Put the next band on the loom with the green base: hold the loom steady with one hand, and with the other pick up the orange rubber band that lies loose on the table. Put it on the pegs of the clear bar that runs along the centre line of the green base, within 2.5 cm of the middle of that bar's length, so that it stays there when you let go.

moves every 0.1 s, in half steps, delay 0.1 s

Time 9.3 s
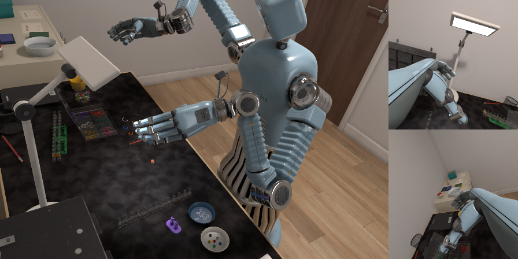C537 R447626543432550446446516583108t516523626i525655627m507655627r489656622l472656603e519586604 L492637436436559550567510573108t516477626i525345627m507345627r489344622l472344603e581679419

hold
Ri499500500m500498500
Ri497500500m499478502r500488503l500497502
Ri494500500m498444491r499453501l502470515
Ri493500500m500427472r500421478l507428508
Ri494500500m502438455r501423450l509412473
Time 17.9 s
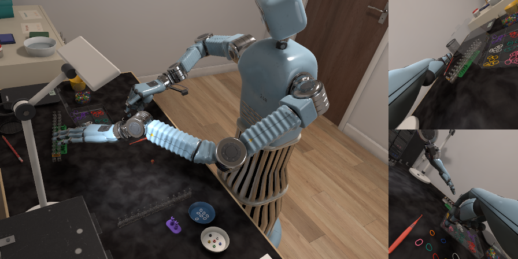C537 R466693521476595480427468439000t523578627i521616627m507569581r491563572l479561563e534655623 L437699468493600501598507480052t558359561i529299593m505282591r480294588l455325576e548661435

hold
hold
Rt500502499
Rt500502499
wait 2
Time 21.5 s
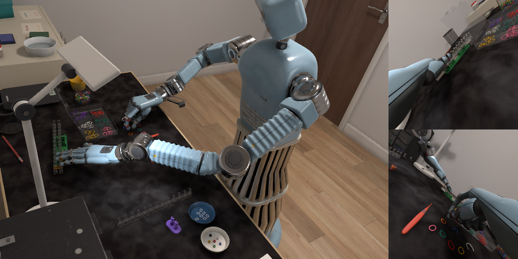C537 R465707519476595479428468438000t525593621i525616627m507569581r491563572l479561563e538666619 L441715457492600501598508479053t558359561i528299593m505281591r481294588l455325576e554667431

L526504436m500504506
L524504444m500503504
L520506454r499501502
L514506464m499500499
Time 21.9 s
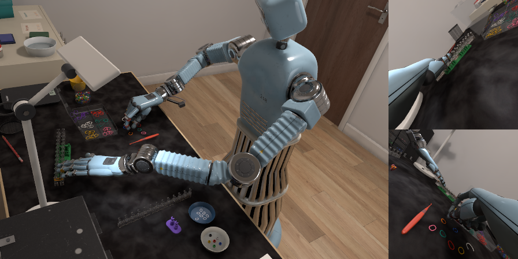C537 R465707520476595479428468438000t525593621i525616627m507569581r491563572l479561563e538666619 L445715446491600501597509479052t558359561i528299593m505283594r480295589l455325576e558666426

L511504474m499500499
L507504483m499500499r499501502
hold
Lm500501501
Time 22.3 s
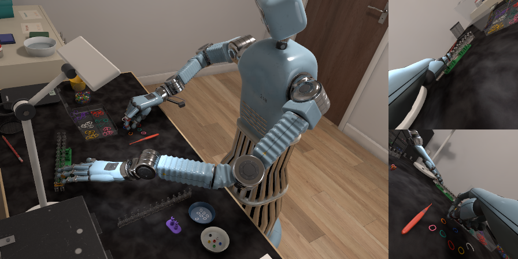C537 R465707520476595479428468438000t525593621i525616627m507569581r491563572l479561563e538666619 L447715442492600501598508480052t558359561i528299593m504283592r480294587l455325576e560666423

Lm500501502
R500502500 Lm500502503r499501502
R498512499
R497524498501500498500 Lm500501503
R497522498 Lm500502503r499502503
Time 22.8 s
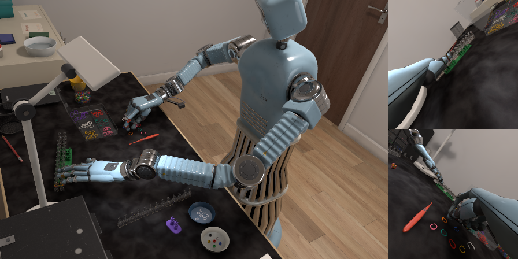C537 R464710519476595480428469438000t525593621i525616627m507569581r491563572l479561563e538668618 L447715442492600501598508480052t558359561i528299593m504283592r480293587l455325576e560666423

R500516500 Lm500501503
R500512500 Lm500500501
R500510500 Lm500500501
Rt500499501
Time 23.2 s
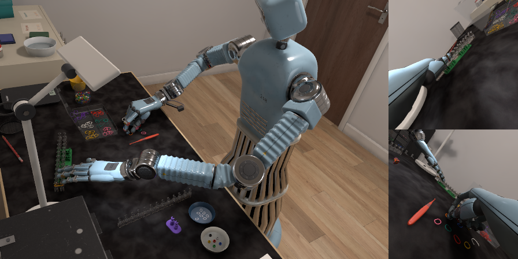C537 R464713519476595480428469438000t525594621i525616627m507569581r491563572l479561563e539669617 L447715442492600501598508480052t558359561i528299593m504282592r480294588l455325576e560666423

Rt500497502 Lm500500501
hold
Rt501497501 Lm500500499
Rt501497501 Lm500503505
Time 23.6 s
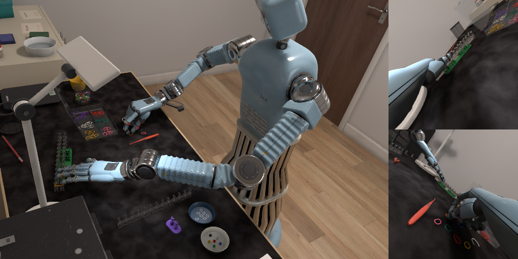C537 R464713519476595480428469438000t525594621i525616627m507569581r491563572l479561563e539669617 L447715442492600501598508480053t558359561i528299593m504281591r480294587l455325576e560666423

R499504497 Lm500505507r500502502
R498502496 Lm500501499
R496502495 Lm500499497
R496504495t500498501 Lm499499495r500499498
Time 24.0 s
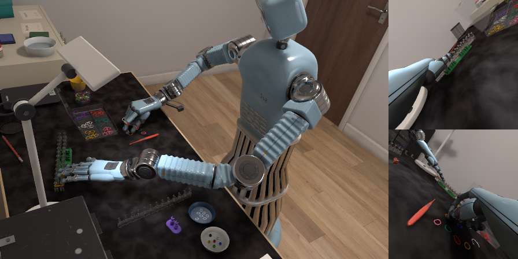C537 R464712519476595480428469438000t526592621i525616627m507569581r491563572l479561563e539669617 L446715442491600501597509480052t558359561i528299593m505284595r480296590l455325576e560666423

Rt499499501 Lr501500501
R498504499t498499501 Lm499500497
Lm499501498r500501502
Rt498499500 Lm500499497r500500501
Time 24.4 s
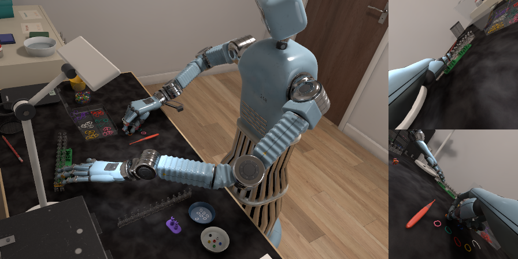C537 R464712518476595479428469438000t525592622i525616627m507569581r491563572l479561563e538669617 L447715442492600501598508480052t558359561i528299593m504282590r481294587l455325576e560666423

Ri500493500 Lm500498496
Ri501486498 Lm500500501r499501502
Rt500498501i501486498 Lm500500503
Rt501498501i500487498 Lm500501504r499501502
